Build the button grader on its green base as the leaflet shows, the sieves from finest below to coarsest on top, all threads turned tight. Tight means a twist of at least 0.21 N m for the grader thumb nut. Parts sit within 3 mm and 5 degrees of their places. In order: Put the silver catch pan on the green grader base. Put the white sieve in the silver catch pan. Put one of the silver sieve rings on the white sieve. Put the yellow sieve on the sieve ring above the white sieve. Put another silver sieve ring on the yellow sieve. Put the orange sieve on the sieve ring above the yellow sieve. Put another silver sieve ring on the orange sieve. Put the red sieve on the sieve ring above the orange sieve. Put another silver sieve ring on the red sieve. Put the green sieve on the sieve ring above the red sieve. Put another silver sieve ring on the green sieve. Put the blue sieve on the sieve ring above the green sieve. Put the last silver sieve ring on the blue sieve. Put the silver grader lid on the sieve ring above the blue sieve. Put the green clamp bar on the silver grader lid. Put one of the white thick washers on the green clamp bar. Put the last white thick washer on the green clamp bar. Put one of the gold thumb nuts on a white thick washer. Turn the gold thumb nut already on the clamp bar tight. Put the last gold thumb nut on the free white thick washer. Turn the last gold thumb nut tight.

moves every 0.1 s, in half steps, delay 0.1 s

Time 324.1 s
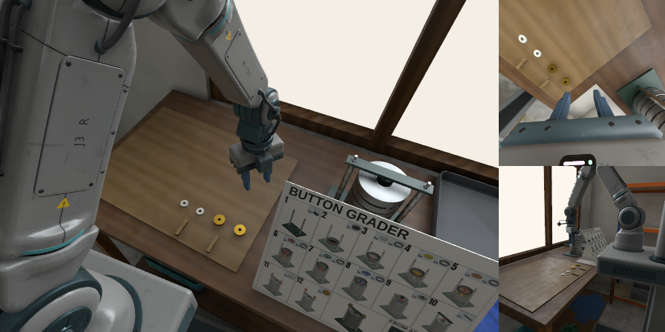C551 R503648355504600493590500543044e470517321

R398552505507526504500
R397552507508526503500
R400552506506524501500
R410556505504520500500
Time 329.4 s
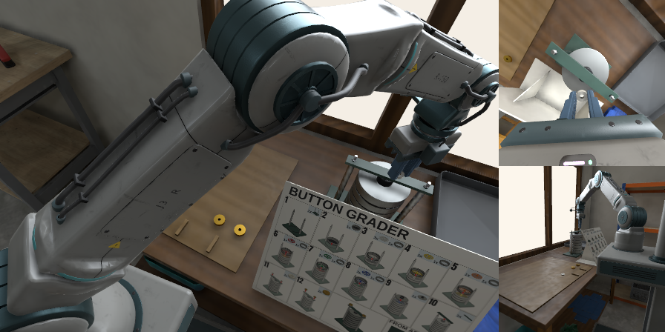C551 R582622345500600500596500529021e507537308

R570488494
R543496496499498497500
R517498499
hold
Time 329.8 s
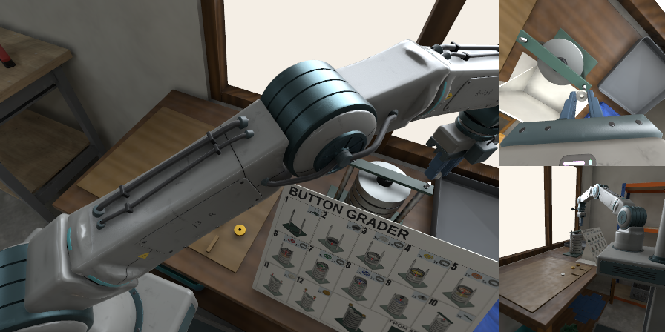C551 R597619343499600500595501530021e517552308

R502500501
R500500500
hold
R500504500
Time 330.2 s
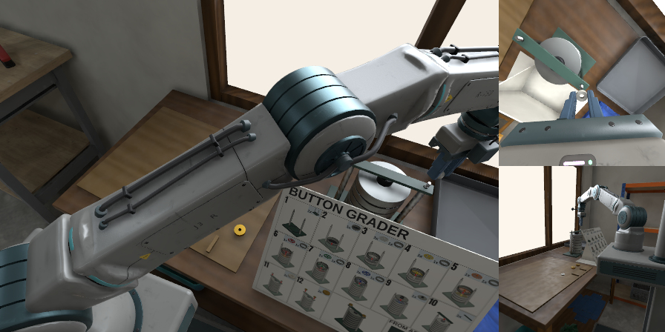C551 R598619343500600500595500531021e517553308

R500512500
R500522500
R500530500
R500532500
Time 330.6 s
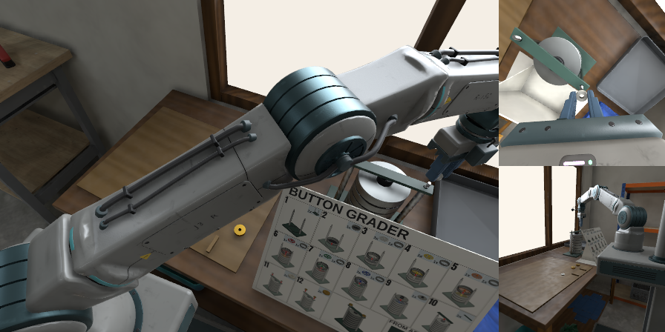C551 R598621343500600500595500531021e518554308

R500528500
R500520500
R500514500
R500508500
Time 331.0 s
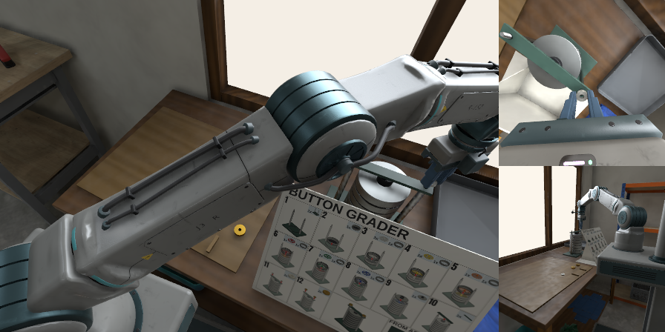C551 R598627343500600500595500531021e518555309

R500504500
hold
hold
R500504500
R500510500
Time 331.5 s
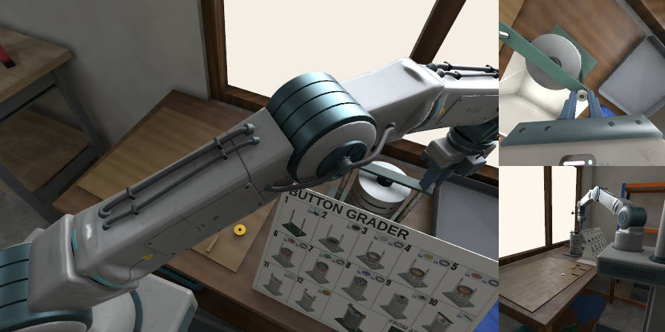C551 R598628343500600500595500531021e518555309

R500514500
R500514500
hold
R500504500500500500515
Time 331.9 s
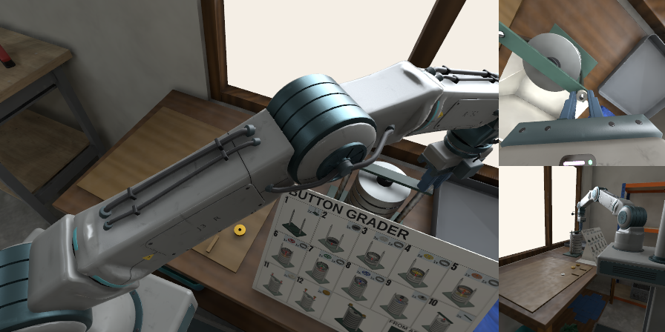C551 R598630343500600500595500531021e519556309

hold
hold
hold
R500498500
R500486500
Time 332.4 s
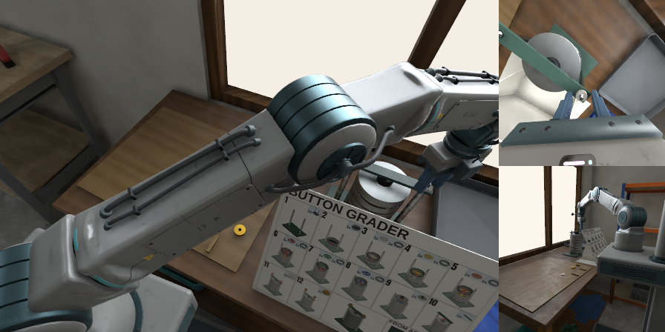C551 R598631343500600500595500531036e519556309

R498470499
R490444501
R476426504
R444436510
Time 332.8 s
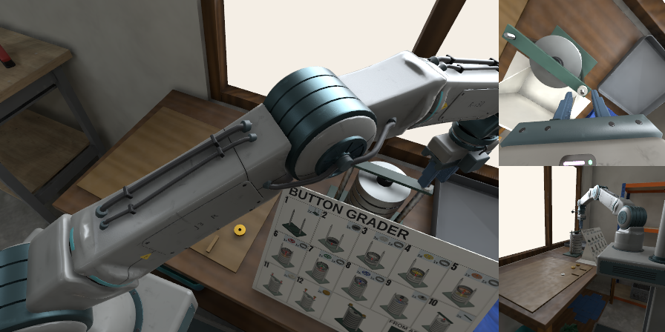C551 R597623343500600500595500531036e518554308

R412464513500500500503
R392500515
R389526516
R392540515
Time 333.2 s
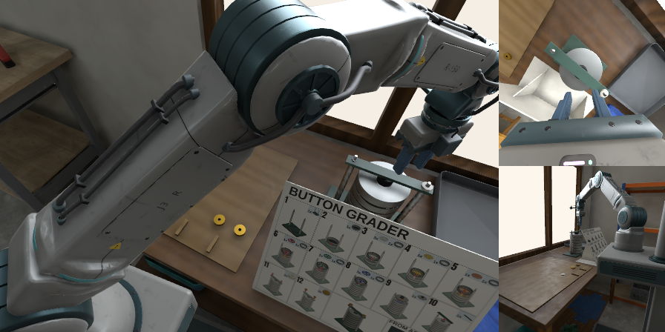C551 R579618346501600500595499531039e506535307

R393542516
R391540517
R391542517
R391542517
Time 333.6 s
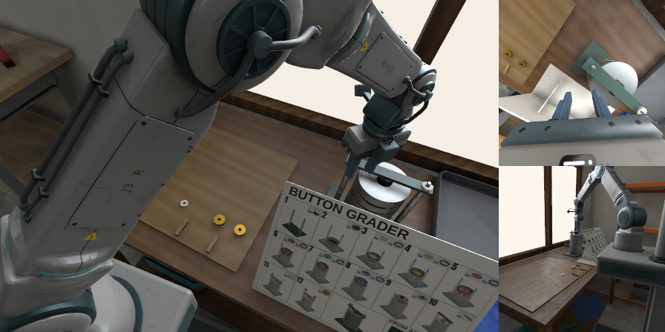C551 R557627349501600500595499531039e495524308

R392542515
R393540516
R393540516501500503503
R391542517
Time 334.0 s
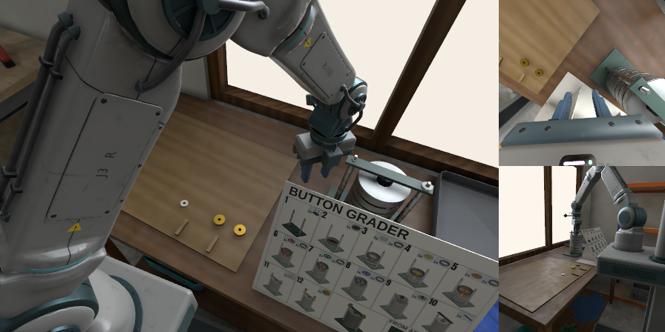C551 R535635352501600500595499531039e485519310

R391542517
R391542517
R392542518
R392540518
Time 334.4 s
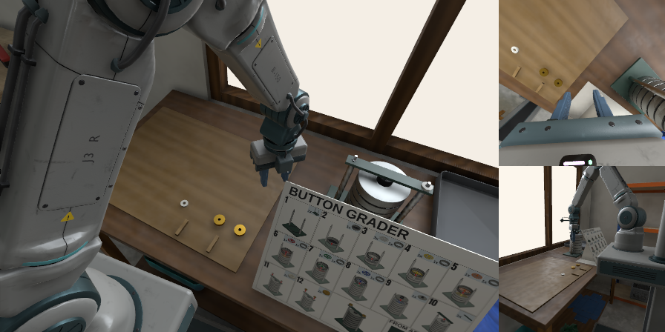C551 R513644355500600500595500531042e478516314

R391540517
R391542517
R392542515
R393542516
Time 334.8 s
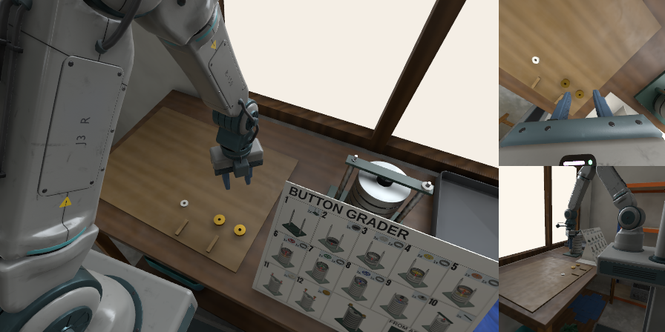C551 R491653358500600500595500531042e470517321

R392542515500502500503
R391542517
R393544516
R403548515
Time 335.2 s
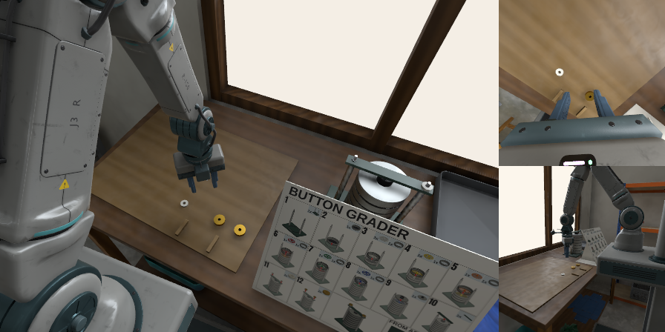C551 R469661361500600500595500530045e460520331

R418548510
R446542507
R475532503
R493518503
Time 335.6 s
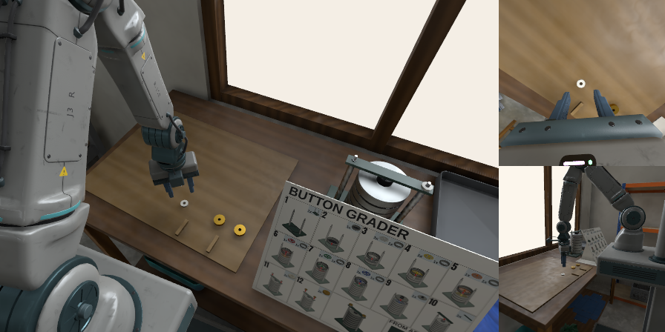C551 R454670363500600500595500530045e450526341

hold
hold
hold
hold
R501512498
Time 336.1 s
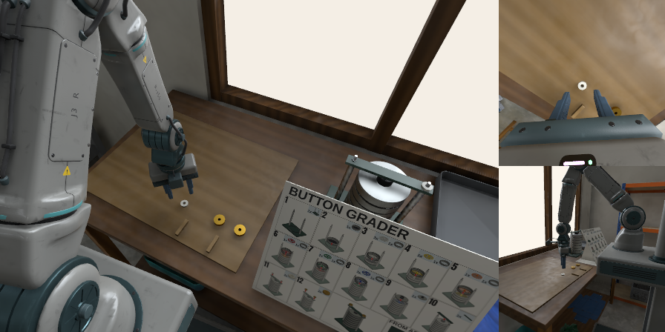C551 R454672363500600500595500530045e450528343

R501526498
R500548500
R502562501
R501556498
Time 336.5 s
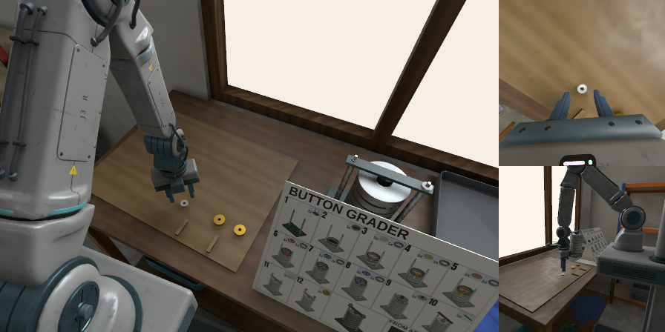C551 R454678363500600500595500530045e451532346

R501538498
R500518500
hold
hold
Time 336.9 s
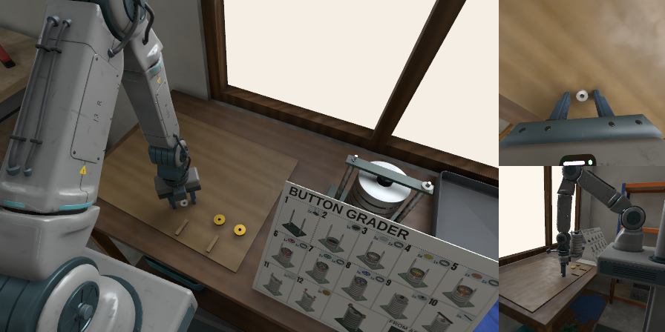C551 R454685363500600500595500530045e452540352

hold
R500500500500498500460
R500500500500498500460
R500500500500500500460
hold
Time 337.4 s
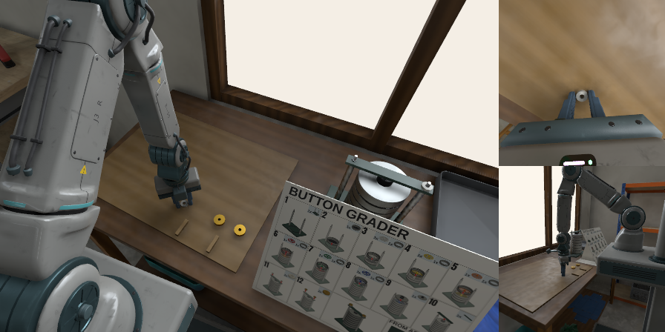C551 R454685363500600500595500531021e452540352

R500498500
R500488500
R504472500
R520450498
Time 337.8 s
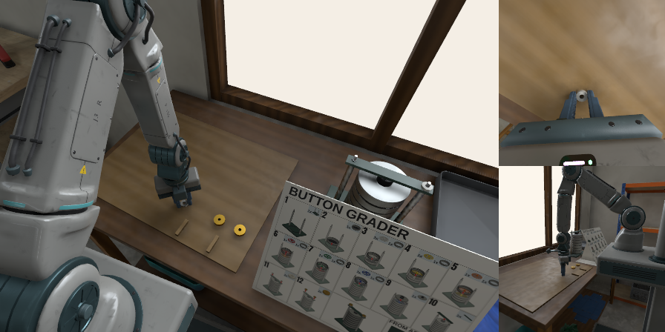C551 R454685363500600500595500531021e452539351

R540434499
R565430498
R586436497e546454441
R598442497e549462443
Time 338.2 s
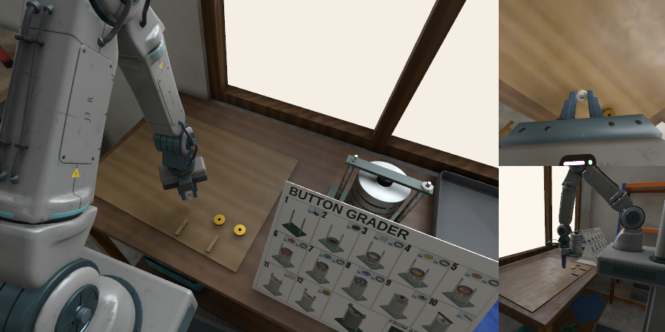C551 R461673363500600500595500531021e456529342

R601444497
R601444497
R601444497
R600444498
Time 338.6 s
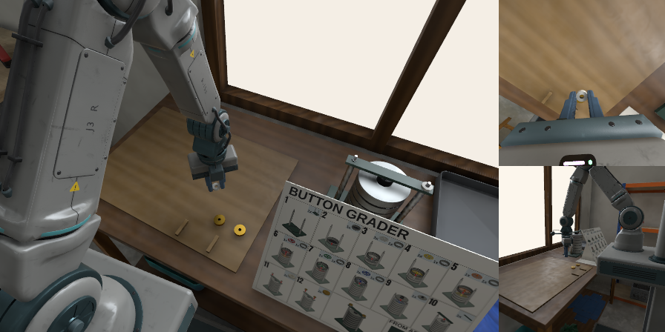C551 R482661363500600500595500531021e467522331

R600444498
R601444497
R601446497
R601446497
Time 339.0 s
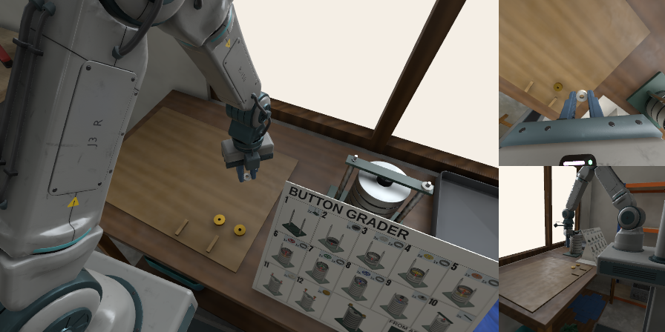C551 R502650362500600500595500531021e474519321

R601446497
R601446497
R601448497
R601448497
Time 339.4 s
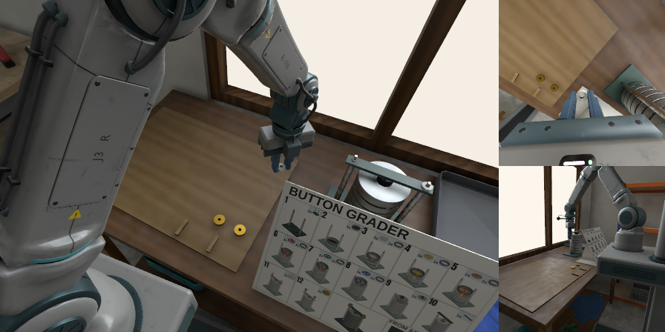C551 R523639362500600500595500531021e481519316

R601448497
R601448497
R600448498
R595454498
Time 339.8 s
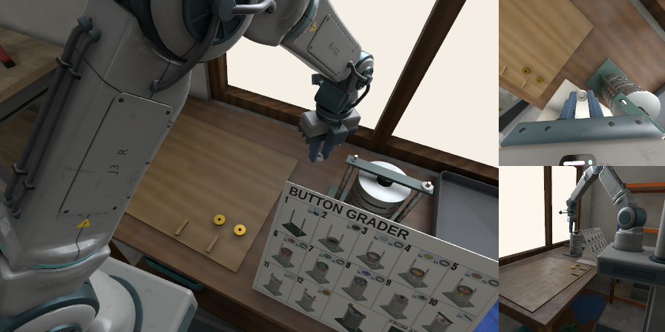C551 R543628362500600500595500531021e488522313

R584460498
R562474499
R539486498
R517496499
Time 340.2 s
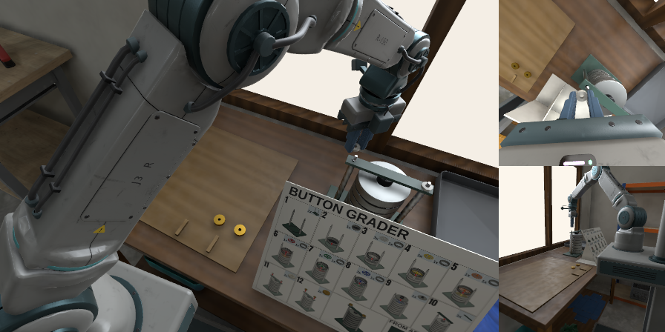C551 R560620361500600500595500531021e495528313

hold
hold
hold
R499508502
R499518502
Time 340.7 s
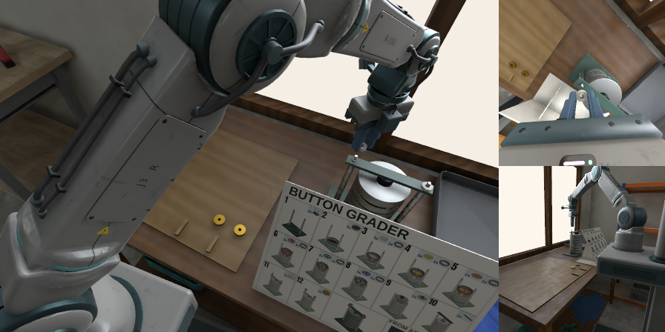C551 R562619361500600500595500531021e496529313

R499528502
R499532502
R497530501
R498524499
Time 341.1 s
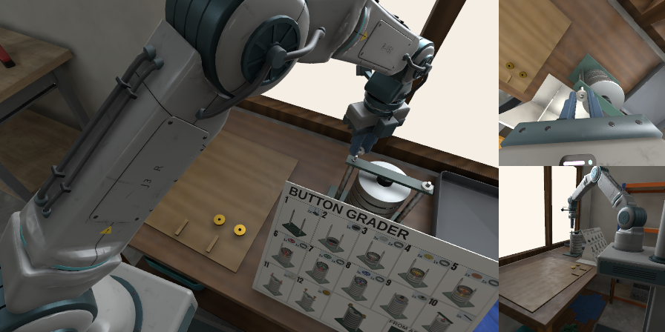C551 R562624362500600500595500531021e497530314

R500516500
R500512500
R500508500
hold
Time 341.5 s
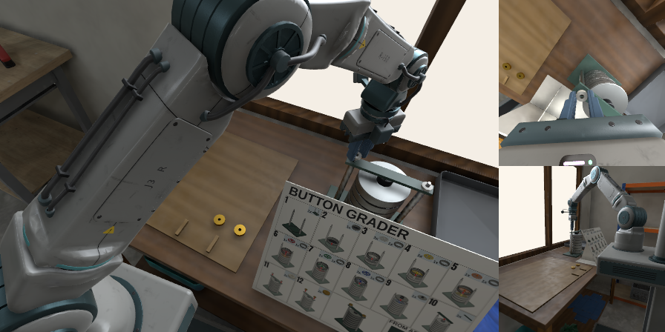C551 R562628362500600500595500531021e498532315

hold
hold
R500504500
R500510500
R500514500
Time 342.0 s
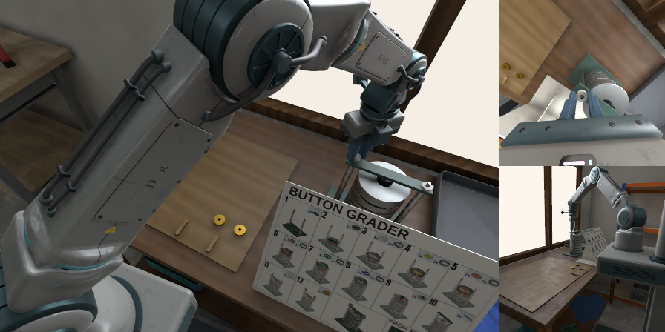C551 R562629362500600500595500531021e498532315

R500514500
hold
R498502499500500500515
hold
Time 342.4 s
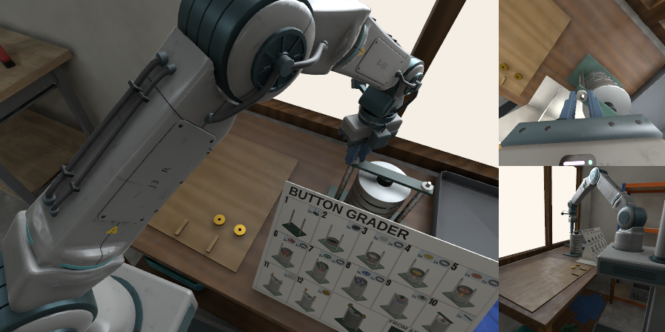C551 R562631362500600500595500531021e499533315

hold
hold
hold
R500488500
R500474500
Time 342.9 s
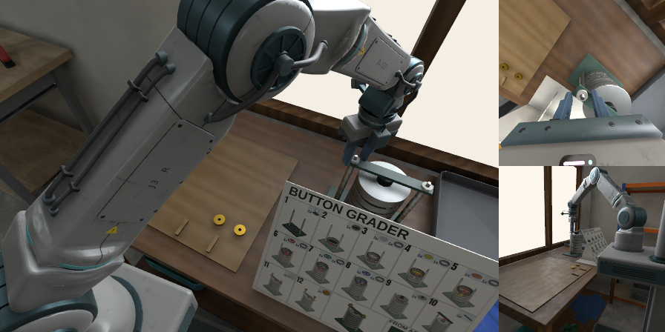C551 R562631362500600500595500531036e499533315

R494448499
R480434495500500500503
R449440487
R419464478500502500503
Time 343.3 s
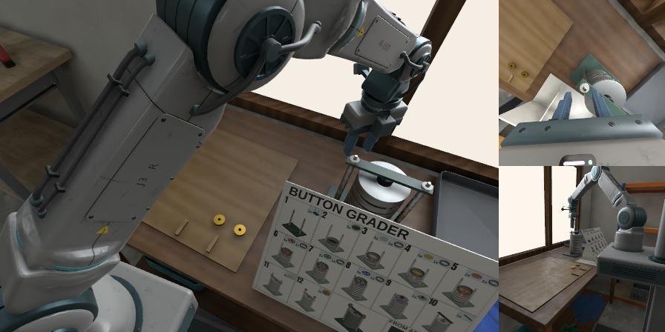C551 R559620361500600500595500531039e496528313

R404496473
R400522471499502502503
R403538470499502502500
R402542472499504502503
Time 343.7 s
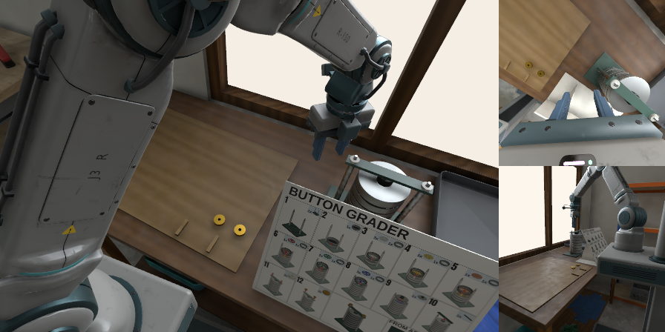C551 R540621355500600500596500529044e484517308

R402542472
R402542472500502500500
R402542472500502500500
R400542471500502500505
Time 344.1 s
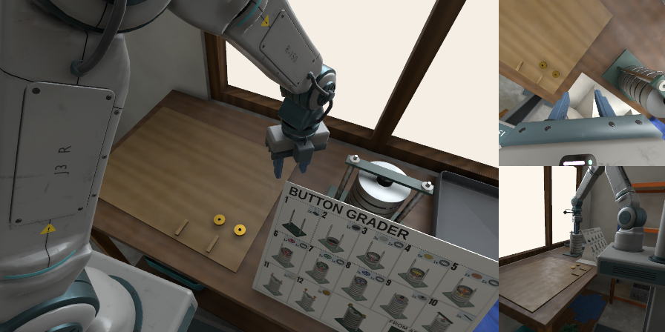C551 R521630349500600500596500528047e475511305

R402544472499502502500
R408548474499502502500
R424566479
R442584483500502500500
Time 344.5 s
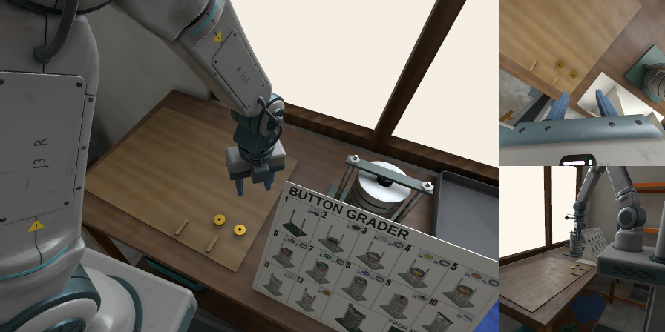C551 R501639343500600500597500526052e469508305

R466600491
R486606496
R498600499
R500588500
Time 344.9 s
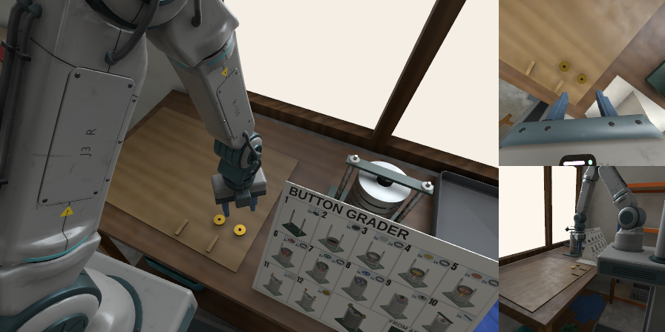C551 R495659342500600500597500525052e475516316

R500564500
R500540500
R500518500
hold
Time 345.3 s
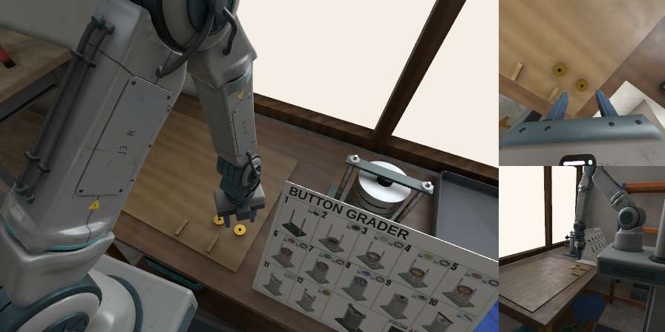C551 R495671342500600500597500525052e483527325

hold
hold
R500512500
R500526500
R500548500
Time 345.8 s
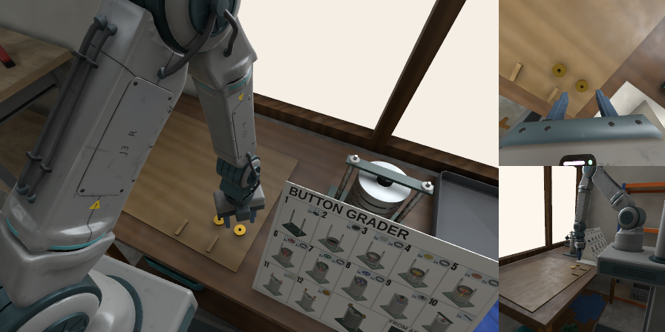C551 R495672342500600500597500525052e483528326

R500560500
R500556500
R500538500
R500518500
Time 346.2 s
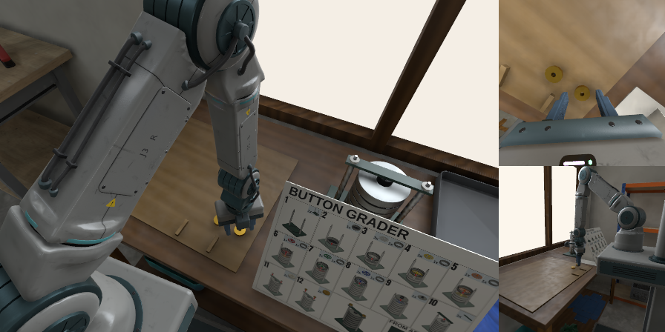C551 R495683342500600500597500525052e488537333

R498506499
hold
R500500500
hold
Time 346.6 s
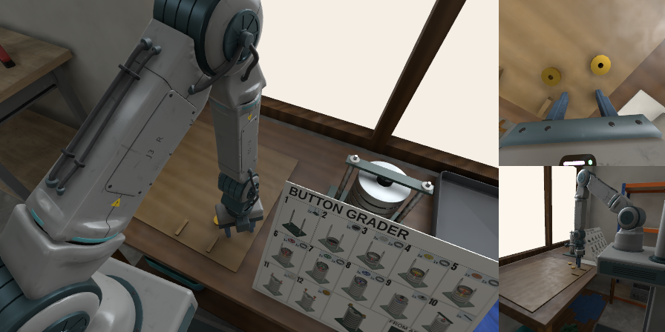C551 R495685342500600500597500525052e489539334

R500494500
R500482500
R500462500
R500442500
R500438500
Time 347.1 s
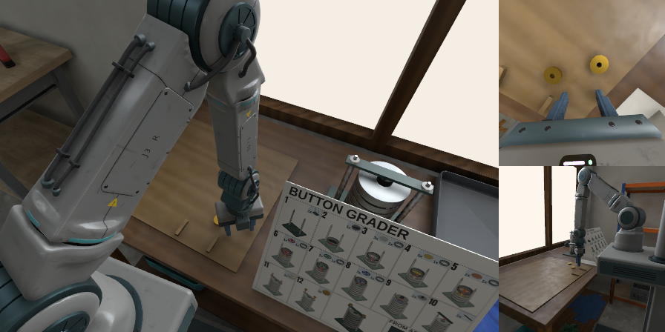C551 R495681342500600500597500525052e487536332

R500452500
R500472500500502500500
hold
hold
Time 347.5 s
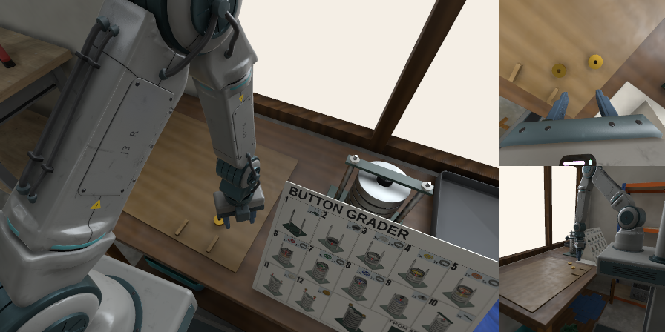C551 R495672342500600500597500525052e483527326

hold
hold
R503498507500502500500
R506496518500504500500
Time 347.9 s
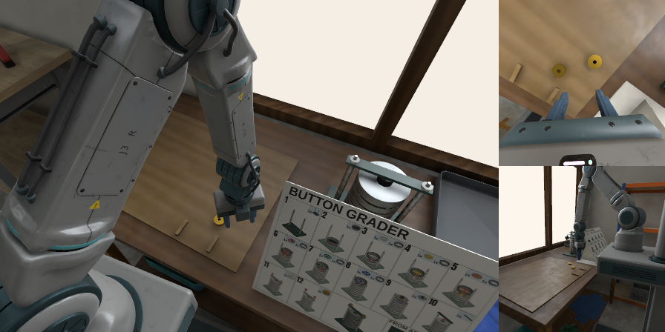C551 R495671342500600500597500524052e483527326

R511498535500510500500
R514500549500516500500
R518500558500518500500
R518500558500518500500e485514528
